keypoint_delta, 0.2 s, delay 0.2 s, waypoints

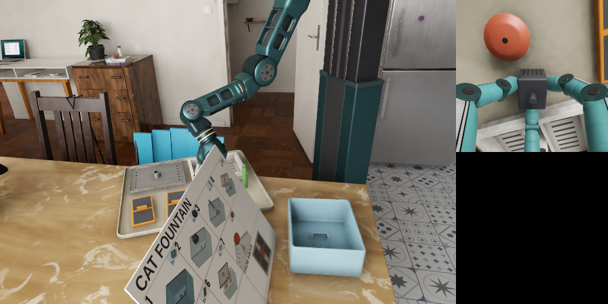R -75 556 863, 0 100 0, -80 0 60, 37, tips 0 -27 152, 24 14 152, -23 13 151. Base. Camera 592, -3 46 89, 100 6 0

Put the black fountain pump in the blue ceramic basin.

R511466494488501509511501492t500515494i480489491m519489491 B500500500
